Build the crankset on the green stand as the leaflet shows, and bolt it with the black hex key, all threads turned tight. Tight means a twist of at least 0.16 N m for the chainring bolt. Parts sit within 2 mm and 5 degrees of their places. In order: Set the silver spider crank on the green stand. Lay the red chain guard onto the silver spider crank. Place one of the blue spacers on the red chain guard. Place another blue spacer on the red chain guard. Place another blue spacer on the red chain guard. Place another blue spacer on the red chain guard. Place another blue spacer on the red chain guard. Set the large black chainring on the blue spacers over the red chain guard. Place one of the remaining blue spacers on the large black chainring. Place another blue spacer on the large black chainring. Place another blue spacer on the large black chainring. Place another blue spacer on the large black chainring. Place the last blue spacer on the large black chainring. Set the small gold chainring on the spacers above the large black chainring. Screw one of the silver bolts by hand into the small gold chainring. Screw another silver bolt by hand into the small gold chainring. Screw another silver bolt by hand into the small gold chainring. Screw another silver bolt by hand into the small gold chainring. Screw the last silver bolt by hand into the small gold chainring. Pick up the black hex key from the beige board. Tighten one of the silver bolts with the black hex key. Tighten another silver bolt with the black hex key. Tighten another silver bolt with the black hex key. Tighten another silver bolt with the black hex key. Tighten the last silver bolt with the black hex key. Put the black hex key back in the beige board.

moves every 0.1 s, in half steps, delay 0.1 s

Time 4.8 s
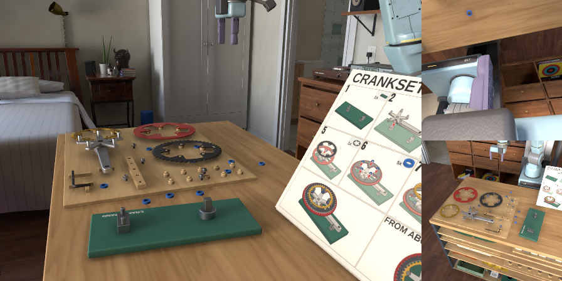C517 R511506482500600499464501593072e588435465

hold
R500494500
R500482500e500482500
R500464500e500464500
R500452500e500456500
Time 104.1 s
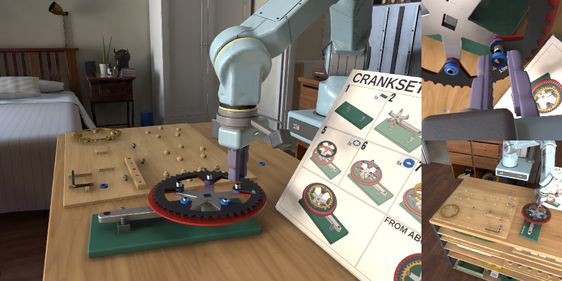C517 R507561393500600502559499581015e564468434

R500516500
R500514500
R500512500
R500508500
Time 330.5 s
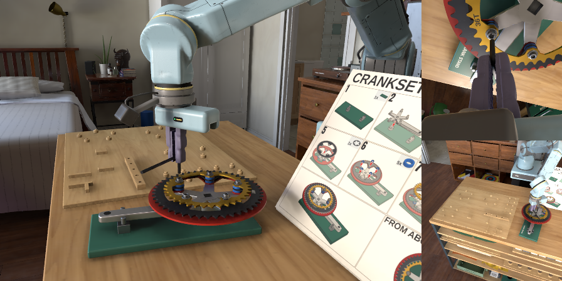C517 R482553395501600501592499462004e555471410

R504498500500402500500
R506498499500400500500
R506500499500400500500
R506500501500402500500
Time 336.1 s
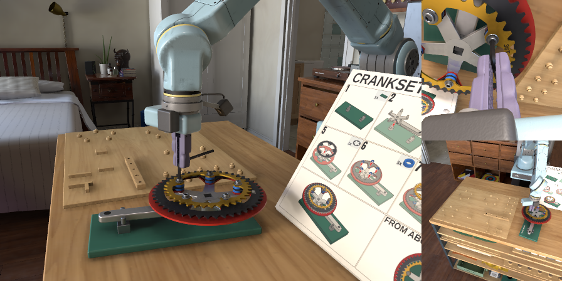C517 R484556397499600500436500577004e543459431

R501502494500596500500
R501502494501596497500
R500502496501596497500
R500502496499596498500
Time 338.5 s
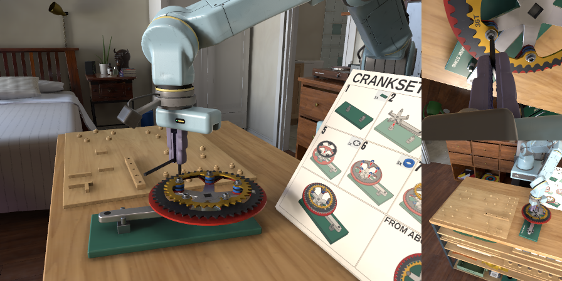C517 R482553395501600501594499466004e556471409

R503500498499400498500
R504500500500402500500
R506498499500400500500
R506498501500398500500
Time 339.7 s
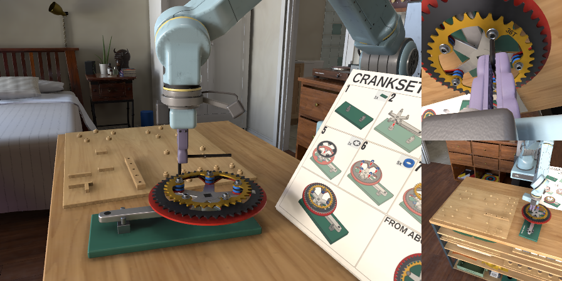C517 R484553396500600500467499594004e546459429

R498500504500398500500
R498500504498400501500
R498500504498402501500
R496500505500398500500
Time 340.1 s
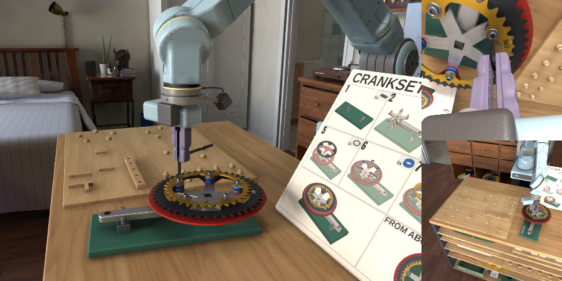C517 R484553397499600499411500546004e541458436

R495500503500398500500
R496500500500402500500
R496500500500400500500
R496500500500398500500
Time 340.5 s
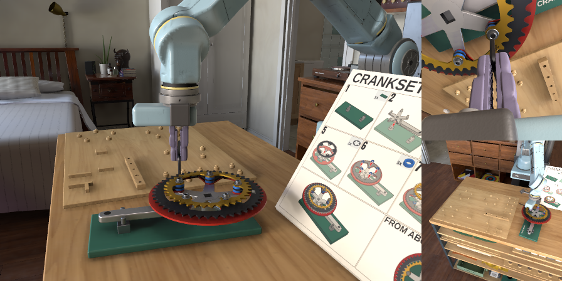C517 R483553398500600499404500473004e537459442

R494500501500400500500
R494500499499400498500
R495500496499402498500
R496500498500418500500
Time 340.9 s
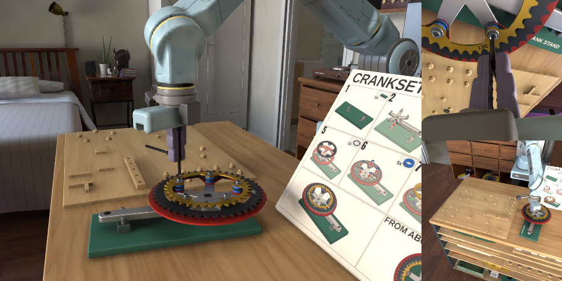C517 R482553397502600499455500411004e532462447

R499500498500440500500
R499500498500466500500
hold
R500500500500498500500
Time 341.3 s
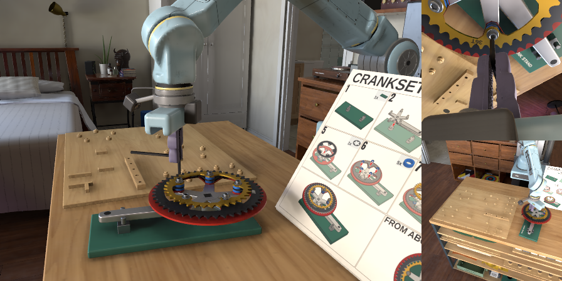C517 R482553397502600500475500403004e531463448

hold
hold
R500506500
R500514500
R499516498500498500500
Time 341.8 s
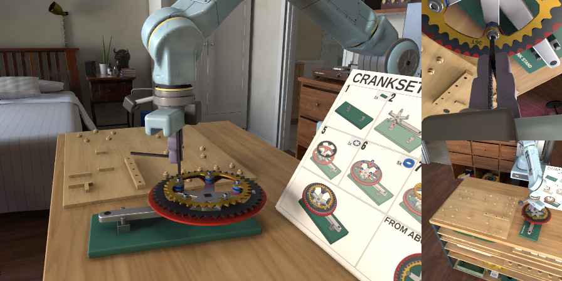C517 R482555397502600500475500403004e530464448

R500512500500500500500
R500506500500506500500
R500502500500514500500
R501500502500530500500
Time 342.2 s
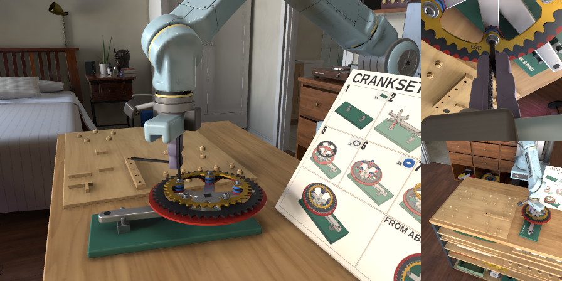C517 R482556397502600500470500404004e530464448

R501498502500550500500
R502498503500574500500
R504498502501590502500
R505498504501598502500
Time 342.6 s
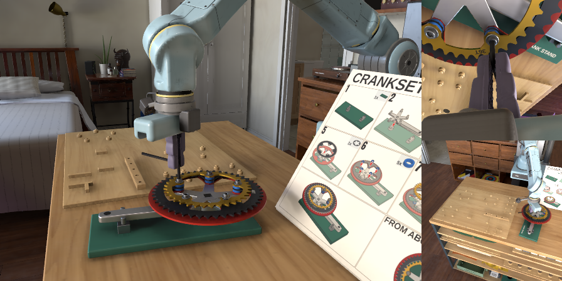C517 R482556398501600499427500431004e533462445

R506498501500600500500
R506500501500598500500
R504500500502598499500
R504500500502600499500
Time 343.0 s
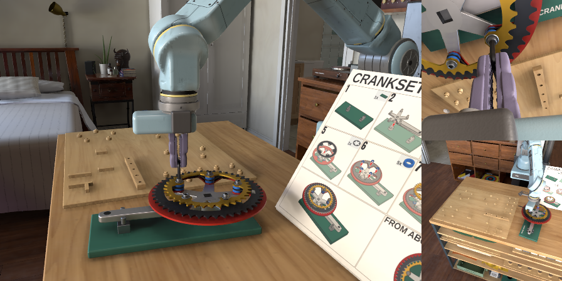C517 R483556398500600499400500499004e537460440

R505500497502600499500
R505500497503598501500e528498462
R505500497503598501500
R502500496500600500500
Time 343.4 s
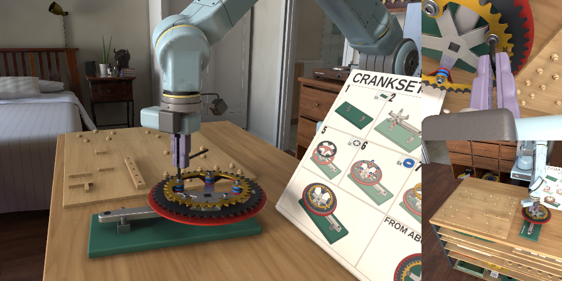C517 R484556397499600500427499568004e542459432

R502500496500600500500
R501500494502598499500
R500500496502598499500
R500500496500600500500
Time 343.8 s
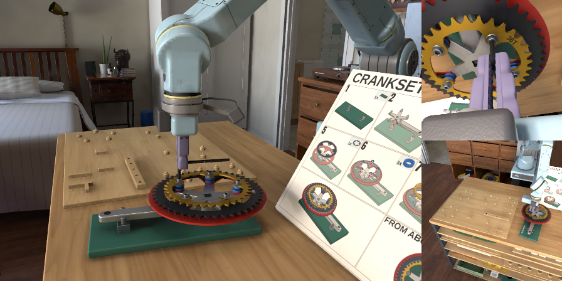C517 R484556396499600501503499600004e547461425

R498500497500600500500
R498500497499598498500
R498500497499600498500
R496500498500600500500
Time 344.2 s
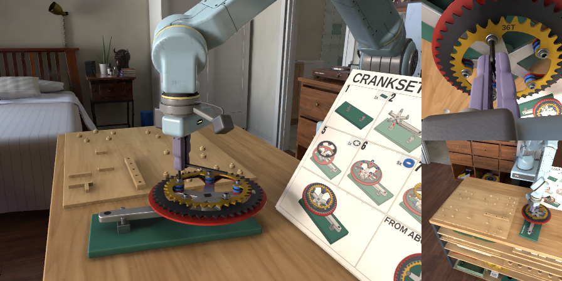C517 R483556395500600501563499578004e550464419

R496500498502602499500
R494500499500602500500e517526466
R496500500500596500500
R496500500500588500500
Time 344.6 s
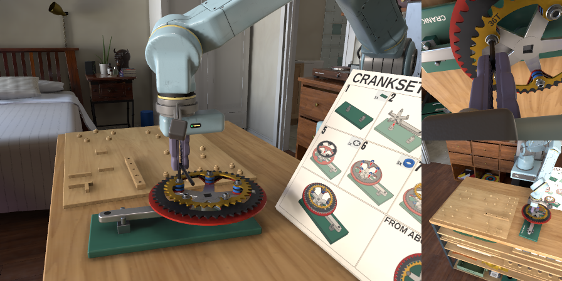C517 R482556395501600501600499506004e553470412

R496500500500576500500
R498500501500560500500
R498500501498542501500
R500500500498524501500
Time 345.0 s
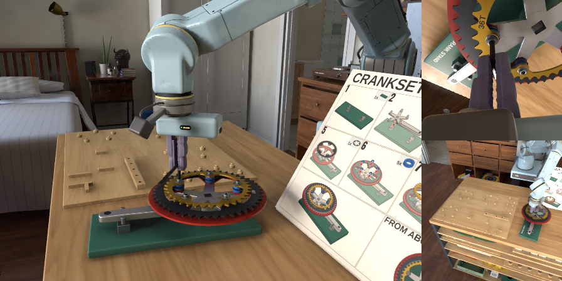C517 R482556395502600500595499469004e555473409

hold
hold
R500500500502522499500
R498500501502542499500
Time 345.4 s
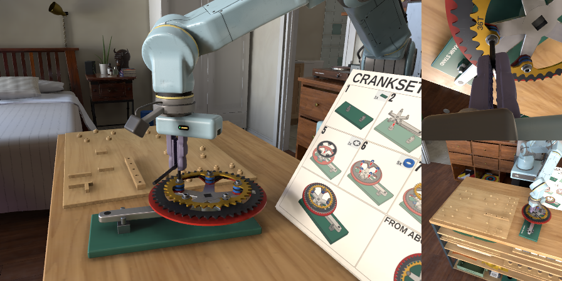C517 R482556395501600500591499460004e555474408

R498500501500544500500
R498500501500538500500
R500500500500522500500
hold
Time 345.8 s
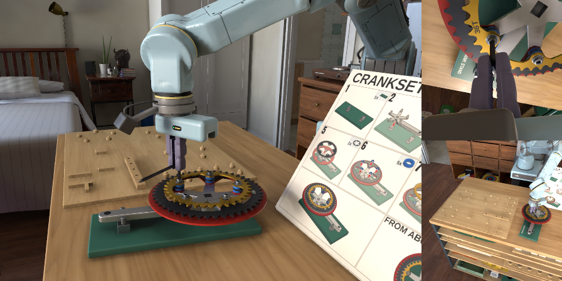C517 R481556395501600501579499438004e556475407

hold
R502500499499486498500
R502498499499470498500
R502490499500476500500
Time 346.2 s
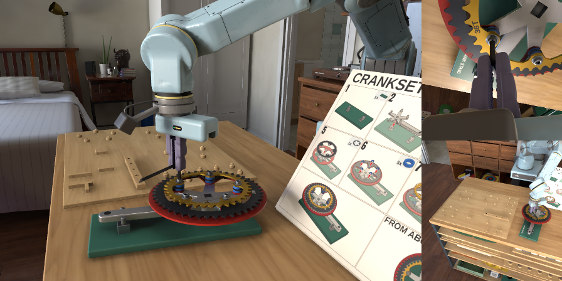C517 R481556395502600500585499447004e556474408

R502484499500488500500
R502484496500476500500
R504488495500454500500
R512490493500428500500
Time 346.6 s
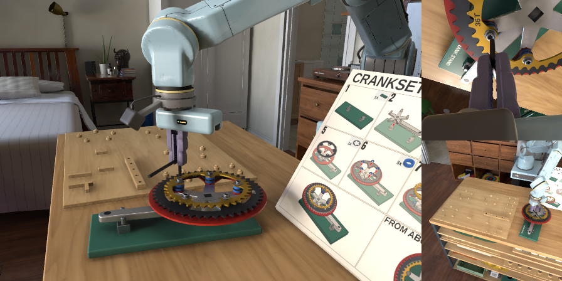C517 R482553394501600500594499466004e556471409

R520494487500410500500
R528496480500402500500
R534496475500400500500
R538494474500402500500
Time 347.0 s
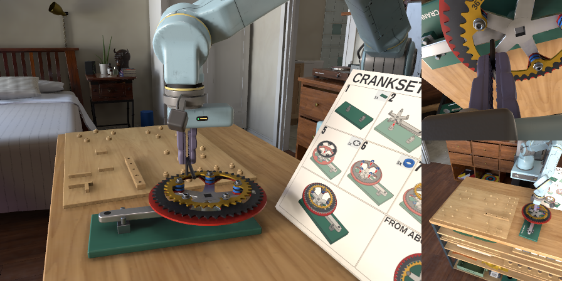C517 R488552391501600501593499536004e557464413

R540496473500402500500
R542498472500400500500
R540498473500400500500
R539498476500402500500
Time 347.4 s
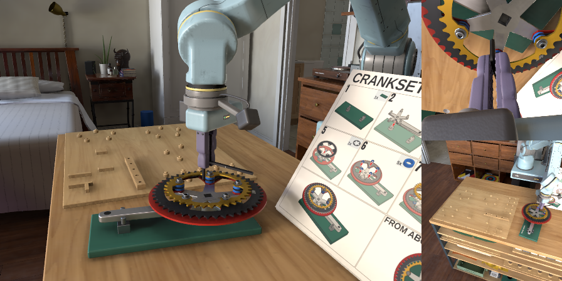C517 R497551385500600501543499590004e559458417

R534500479500404500500
R529500482500400500500e501486513
R523502488500400500500e495488515
R516502492500400500500
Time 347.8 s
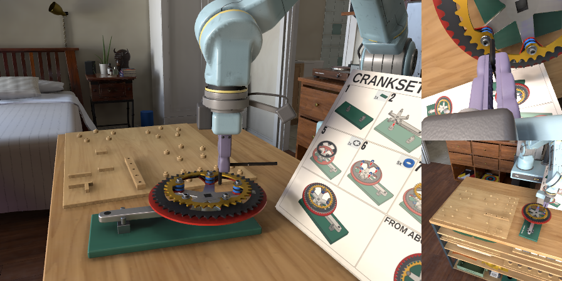C517 R504552380500600500462500593004e558455420

R508502498500406500500
R503504501500420500500
R501504502498438501500
R498502501498466501500
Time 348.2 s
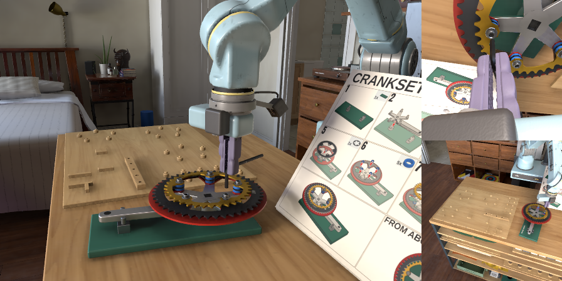C517 R504552381500600499420500560004e554454424

R498500501500488500500
hold
hold
R500508500500488500500
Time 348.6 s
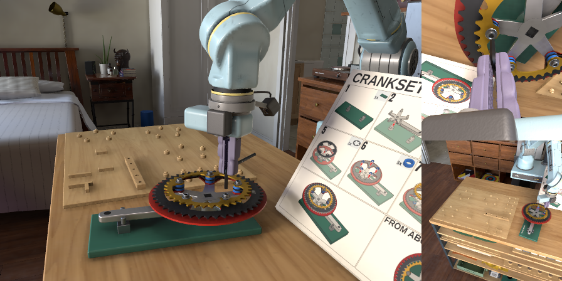C517 R504552381500600499419500558004e554454425

R502514499500476500500
R500512500500482500500
R500504500
R500504500
